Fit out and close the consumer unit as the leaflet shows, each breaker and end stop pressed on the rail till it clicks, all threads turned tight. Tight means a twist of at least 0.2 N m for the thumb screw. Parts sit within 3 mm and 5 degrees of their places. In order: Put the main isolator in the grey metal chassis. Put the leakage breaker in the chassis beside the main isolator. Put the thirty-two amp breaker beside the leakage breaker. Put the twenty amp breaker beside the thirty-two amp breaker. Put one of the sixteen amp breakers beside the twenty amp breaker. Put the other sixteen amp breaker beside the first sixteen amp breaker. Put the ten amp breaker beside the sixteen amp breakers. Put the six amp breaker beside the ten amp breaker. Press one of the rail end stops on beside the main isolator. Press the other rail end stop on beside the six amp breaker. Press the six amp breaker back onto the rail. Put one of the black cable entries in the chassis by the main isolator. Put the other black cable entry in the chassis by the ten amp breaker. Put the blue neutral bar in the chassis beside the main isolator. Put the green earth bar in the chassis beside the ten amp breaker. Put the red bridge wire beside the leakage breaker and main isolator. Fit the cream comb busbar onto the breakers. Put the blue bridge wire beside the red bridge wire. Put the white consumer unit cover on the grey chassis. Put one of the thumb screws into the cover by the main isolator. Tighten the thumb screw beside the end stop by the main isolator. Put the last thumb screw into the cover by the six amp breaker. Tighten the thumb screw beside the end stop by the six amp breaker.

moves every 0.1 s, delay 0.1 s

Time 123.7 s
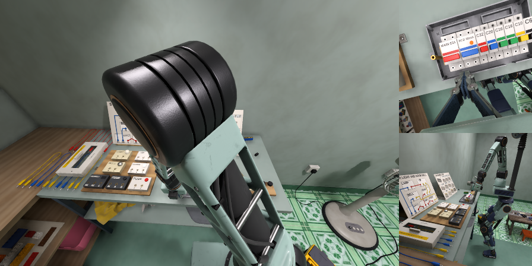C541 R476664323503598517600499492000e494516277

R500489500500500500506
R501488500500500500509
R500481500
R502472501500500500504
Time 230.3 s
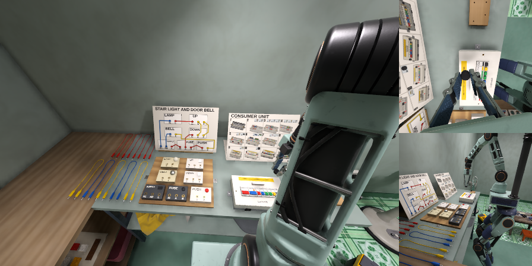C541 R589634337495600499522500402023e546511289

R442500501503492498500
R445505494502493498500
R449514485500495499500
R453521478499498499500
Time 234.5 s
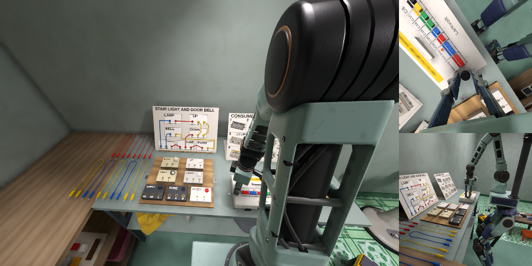C541 R544653324500600499474499403031e530508281

R500500500500490500500
hold
R500500500500500500496
hold
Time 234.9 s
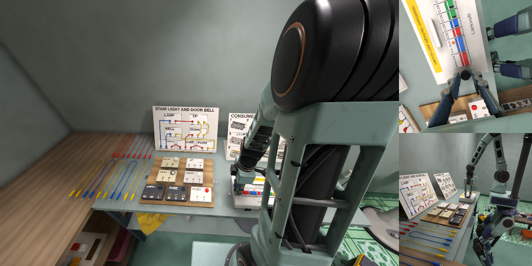C541 R544653324500600499492499400031e530508281

R499500500
R494500498
R491500496
R503500495
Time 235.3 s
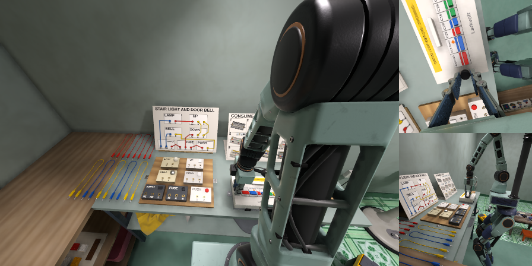C541 R543653324500600499492499400027e530508281

R516500496
R516500501
R505500505
R490500507
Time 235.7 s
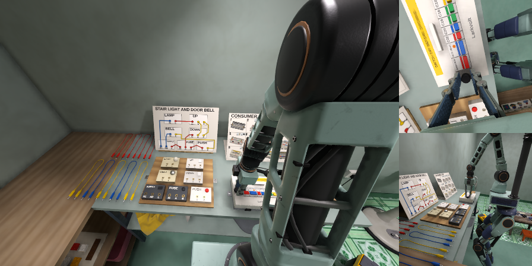C541 R547653324500600500492500400027e531508281

R480500504
R484500499
R495500494
R510500493
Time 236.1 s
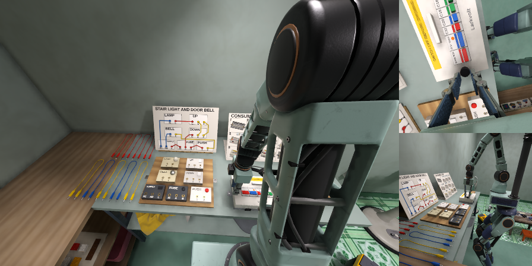C541 R542653324501600499492499400027e529508281

R520500495
R517500500
R506500506
R490500507
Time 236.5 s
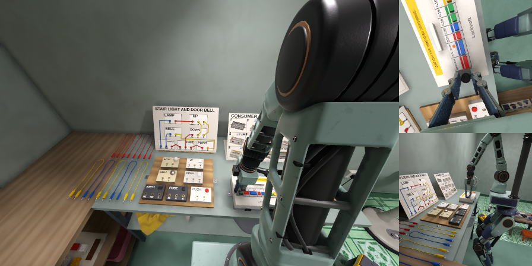C541 R547653324500600500492500400027e531508282

R479500504
R483500499
R495500494
R511500493
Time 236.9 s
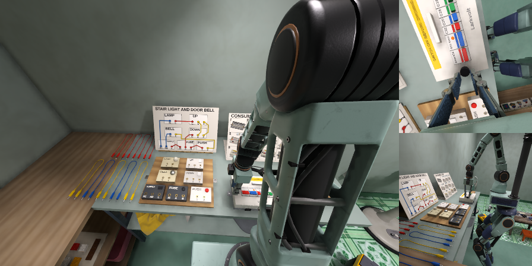C541 R541653324501600499492499400027e529508280

R521500495
R516500500
R505500506
R490500507
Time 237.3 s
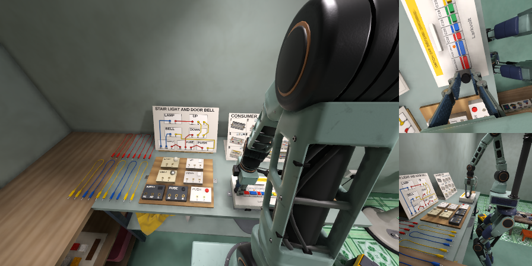C541 R547653324500600500492500400027e531508282

R480500504
R483500499
R494500494
R511500493
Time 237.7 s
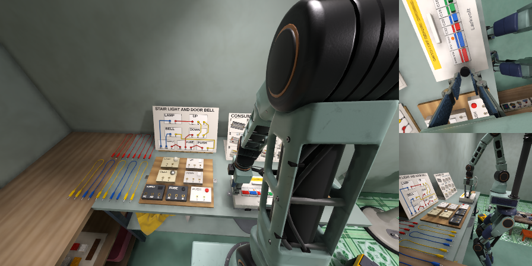C541 R541653324501600499492499400027e529508280

R521500495
R516500500
R505500506
R490500507
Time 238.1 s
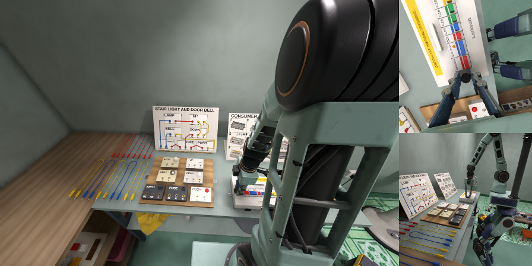C541 R547653323500600500492500400027e531508281

R480500504
R483500499
R494500494
R510500493
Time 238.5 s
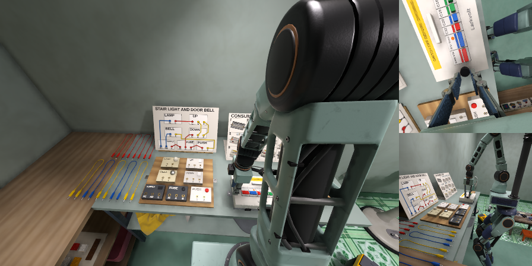C541 R542653324501600499492499400027e529508281

R521500495
R517500500
R505500506
R490500507
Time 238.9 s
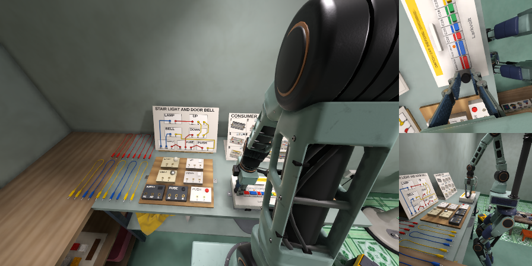C541 R547653324500600500492500400027e531508282

R480500504
R483500499
R495500494
R511499493
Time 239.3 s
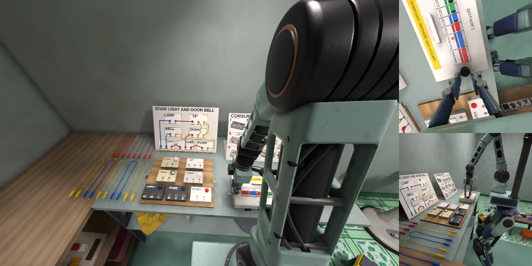C541 R541653324501600499492499400027e529508281

R521499495
R516500500
R505500506
R490500507
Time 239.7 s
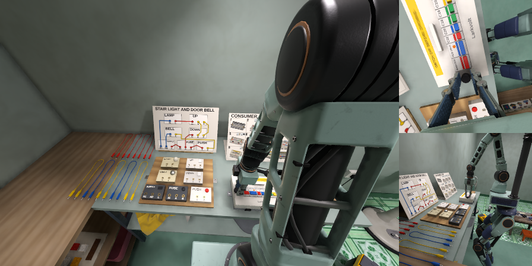C541 R547653324500600500492500400027e531508282

R481500505
R490500501
R504500498
R508500498
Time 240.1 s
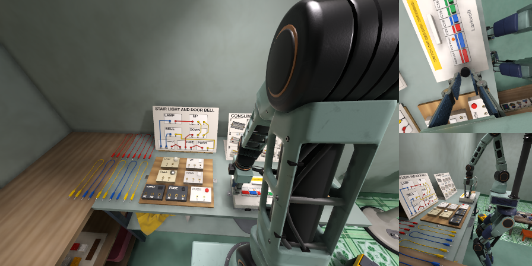C541 R543653324501600499492499400027e530508281

hold
hold
R493500498
R490500496
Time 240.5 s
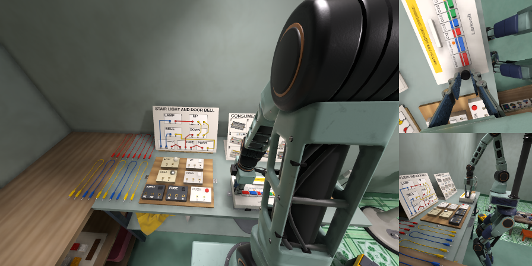C541 R544653324500600499492499400027e530508281

R502500496
R517500496
R516500500
R505500505
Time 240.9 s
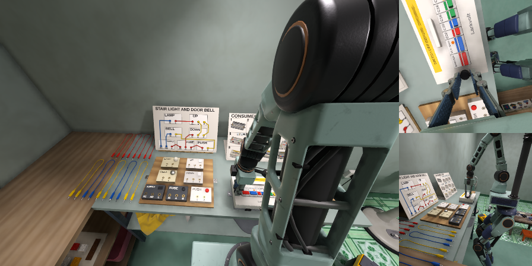C541 R546653323500600500492500400027e531508281

R490500507
R480500504
R483500499
R495500494
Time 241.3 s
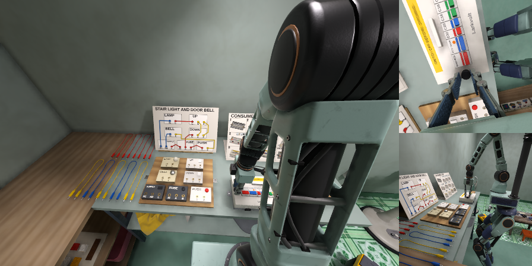C541 R543653325500600499492499400028e529508282

R511500493
R521500495
R516500500
R505500506
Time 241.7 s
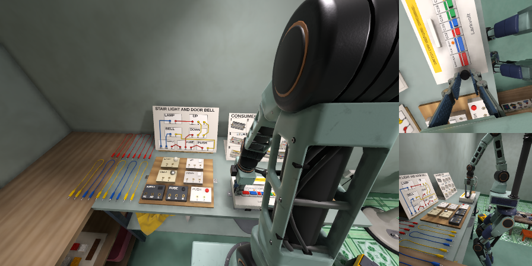C541 R546653323500600500492500400028e531507280

R490500507
R480500504
R483500499
R494500494
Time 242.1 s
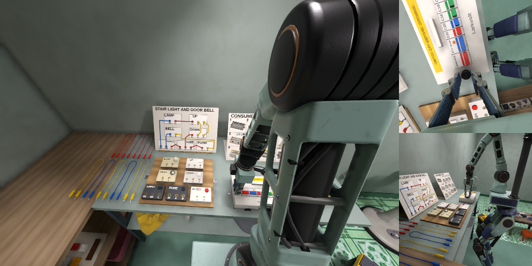C541 R543653325500600499492499400028e529508282

R510500493
R521499495
R517500500
R507500505
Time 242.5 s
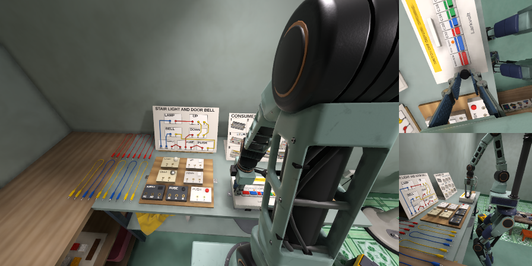C541 R545653323500600500492500400028e531507280

R491500507
R481500505
R489500502
R504500499500500500503
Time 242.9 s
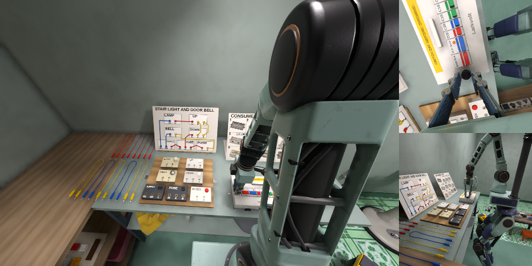C541 R543653325500600499492499400028e530508282

R508500498
R503500499500499500500
hold
R500500500500499500500
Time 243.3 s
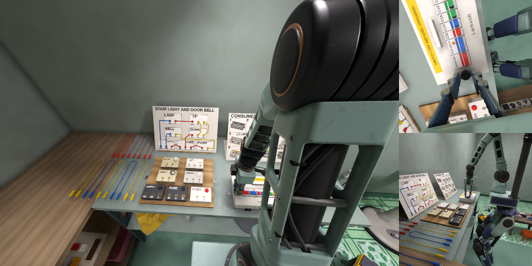C541 R544653324500600499493499400031e530508281

hold
R500500500500500500483
hold
hold
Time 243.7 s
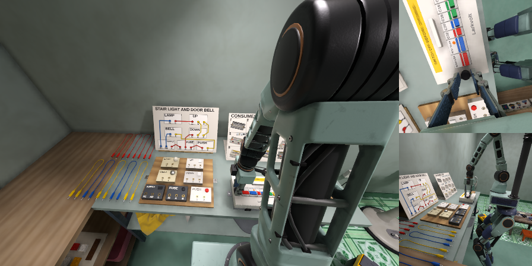C541 R544653324500600499493499400029e530508281

hold
hold
hold
R500500500500507500500
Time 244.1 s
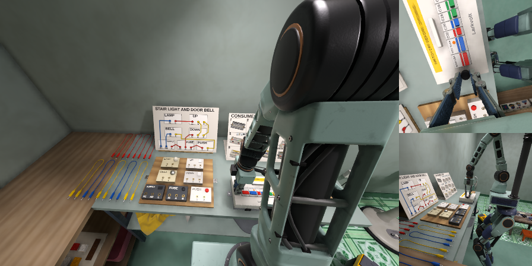C541 R544653324500600499493499400024e530508281

R500500500500520500500
R500500500500530500500
R500500500501533500500
R500499500501533500500
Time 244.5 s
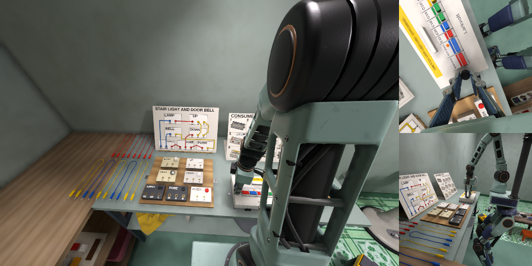C541 R544653324500600499468499405024e529508282

R501499500500533500500
R501499500500533500500
R500499500500533500500
R500499500500526500500
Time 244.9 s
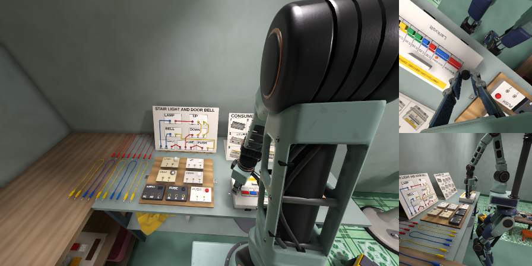C541 R544653324500600499424500435024e526508282

R500500500500513500500
hold
hold
hold
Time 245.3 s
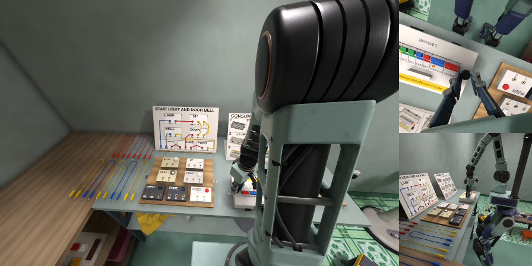C541 R544653324500600499414499449024e526508282

R500500500500501500510
hold
hold
hold
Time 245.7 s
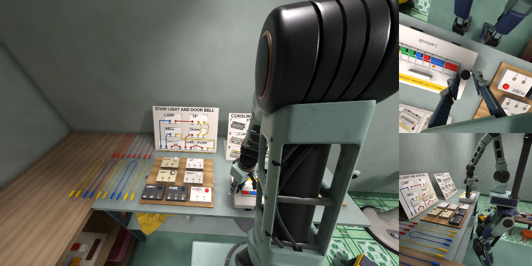C541 R544653324500600499414499450034e526508282

R500499500
R500496500
R501491500
R505484500
R512479500500499500500
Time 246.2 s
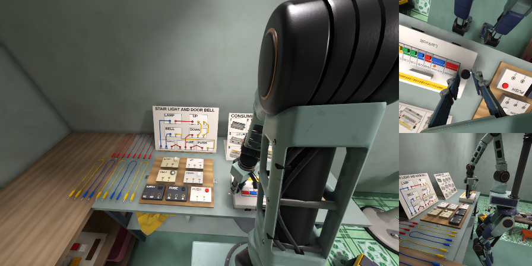C541 R545650324500600499414499450034e527507278

R526477500500497500500
R540478501500496499500
R552481501500495499500
R557485500499494500500
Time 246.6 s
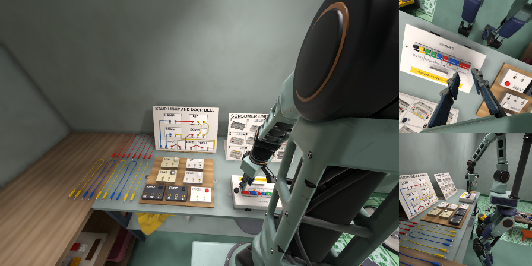C541 R558640324500600500416500446034e533505271

R560492501499494499500
R559499501500494499503
R560503501500494499500e511512536
R562505500500494499500e517515537
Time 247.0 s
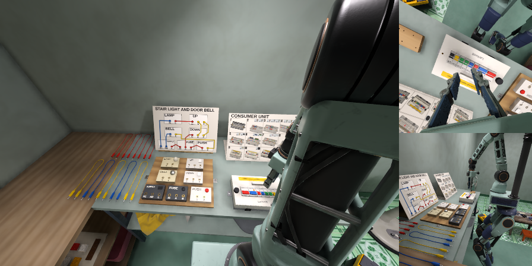C541 R584637324499600500421499438037e538508283

R561506501500494499500e525516534
R561505501500494499500e530517529
R560505501500494499500
R560506500500494499500
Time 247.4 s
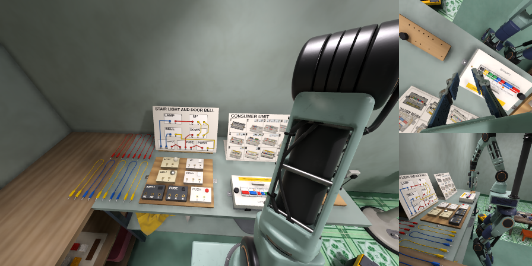C541 R612640324499600499427499431037e551517297

R560506500500494499500
R559508501501494499503
R558514501501494498500
R555519501501494498500
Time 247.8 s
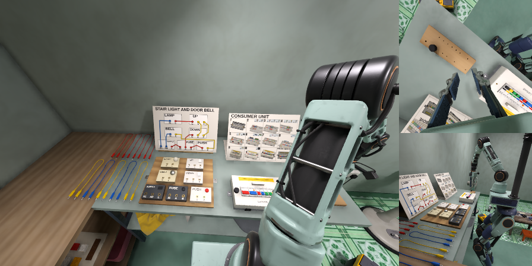C541 R635642324499600499433499425039e565525303

R551523501500495499500
R547524501500496499500
R536520502501496499500
R522512501
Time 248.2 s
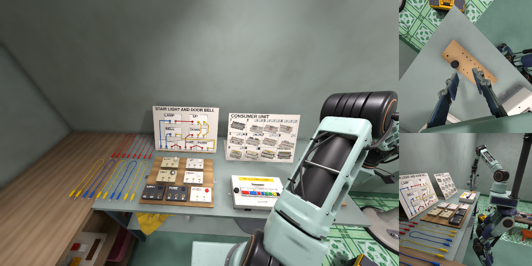C541 R660653323499600499440498420040e586543306

R511506501
hold
hold
hold
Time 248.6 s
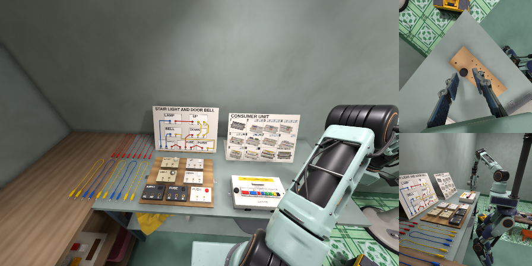C541 R664656324500600500441500419040e588545306

hold
hold
R500502501498499502500
R501504502496499505500
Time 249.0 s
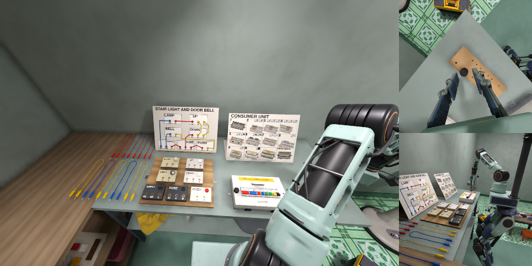C541 R664656324499600499442498419040e589546306

R503508503494500508500
R503511503492500511500
R503513503493499510500
R502513502495499507500
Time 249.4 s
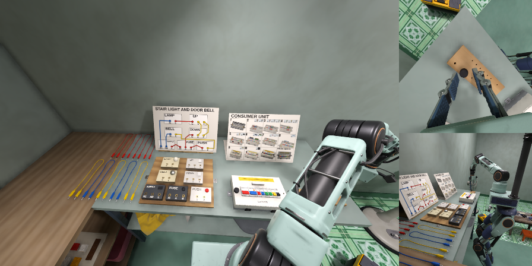C541 R665659325486599490443484419040e595557308

R500510501497500504500
R500508500499500502500
R500504500
hold
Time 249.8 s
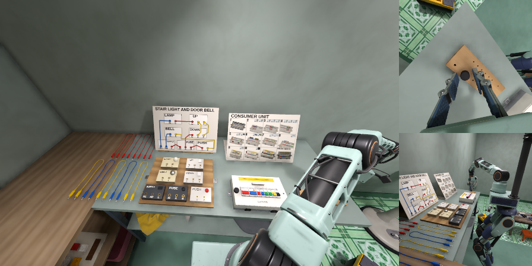C541 R666663325481597486445477420040e600568307

hold
R500500500500500500473
hold
hold
hold
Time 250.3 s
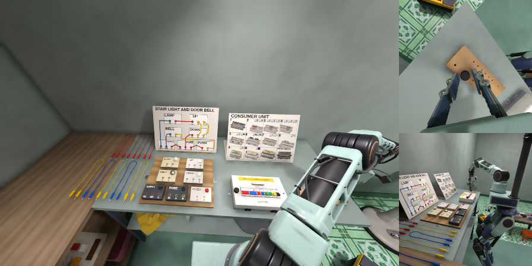C541 R666663325481597486445478420026e600568307

hold
hold
hold
hold
R500497500
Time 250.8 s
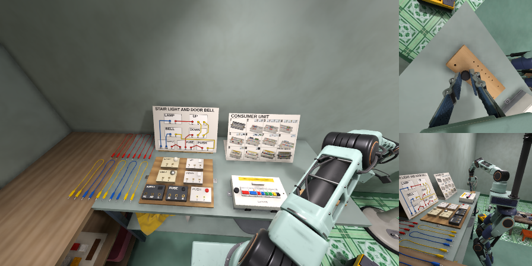C541 R666663325481597486445478420024e600568307

R499494500
R495488500501496500500
R490483499502492500500
R480478498504485500500
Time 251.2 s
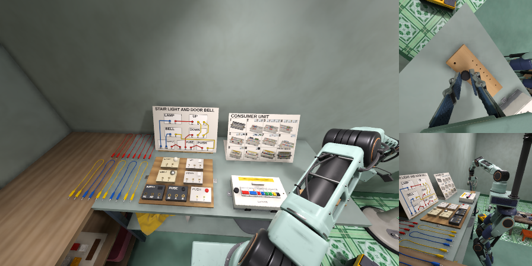C541 R663658325482597487450479416024e597561308

R471476496505478501500
R463477496506472501500
R459480496506469501500
R459485495506468500500
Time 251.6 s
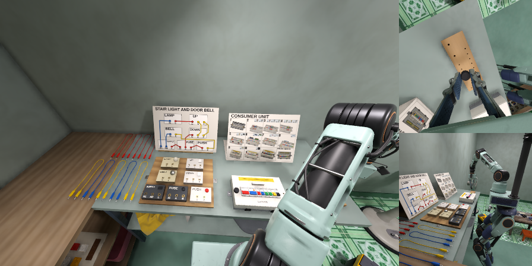C541 R648649324487599490488488401024e584540305

R459490495506468500500
R458491495505468500500
R458491496505467500500
R458491495504467500500
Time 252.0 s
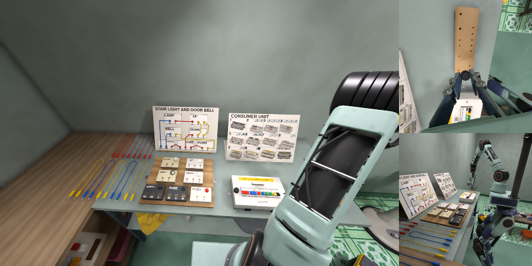C541 R629645322493600494537497407024e570523296

R458493495504468499500
R458497495504467498500
R459502495503468498500
R462508496502471499500
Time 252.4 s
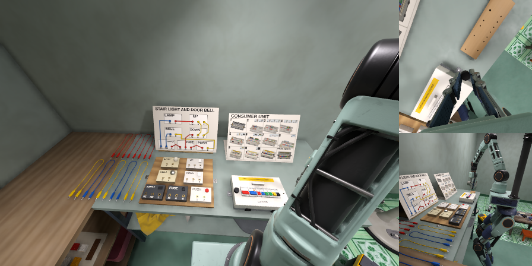C541 R613643320498600498573500432024e562515288

R468512497502476499500
R480512498501484499500
R490508499501491499500
R496504500
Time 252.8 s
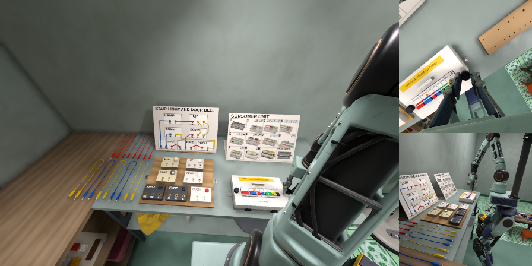C541 R601648319501600500591499459024e556511283

R499501500
hold
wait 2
R500501501
R499502502499500501500
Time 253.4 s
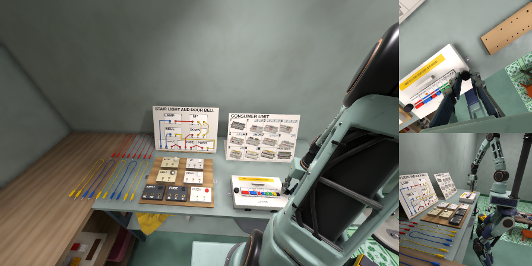C541 R601649319501600500591499459024e557511283

R499503502
R499504502
R499504502
R500504501
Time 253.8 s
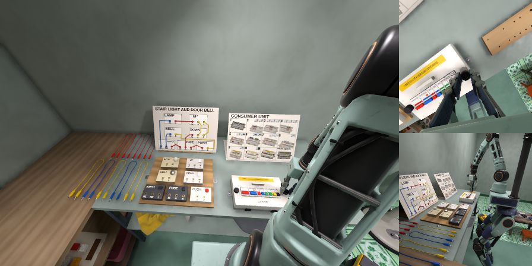C541 R600650320500600499591500460024e557512285

R500504500
R500505500
hold
R499501500
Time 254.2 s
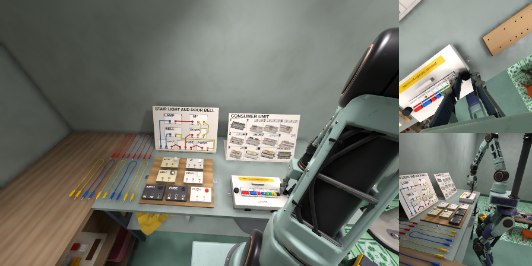C541 R600651320500600499591500460024e558513286

R499501500
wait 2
R499503500500500501505
R499505500500504501500
R499504500500523501500
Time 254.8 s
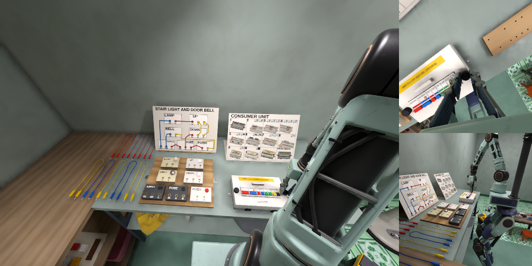C541 R600652320500600499591500459024e559513287

R499501499500543500500
R499501499500552500500
R499501499500554500500
R499501499500555500500
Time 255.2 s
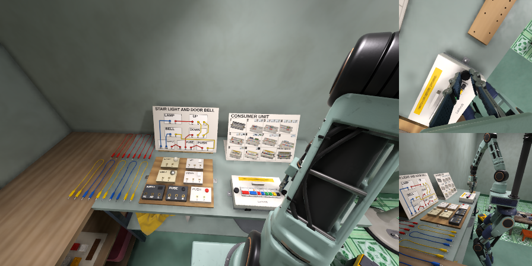C541 R600653320500600499558500419024e556514289

R499501499500551500510
R499501500500531500503
R498500499500511500500
R495499497
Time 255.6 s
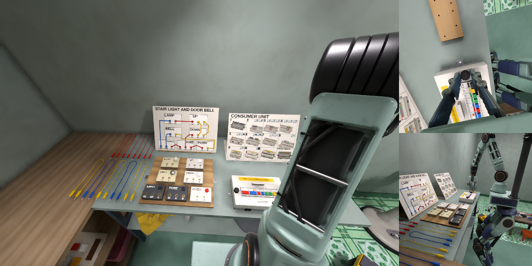C541 R600653320499600499492499400027e552515293

R493500496
R503500495
R515500496
R516501500
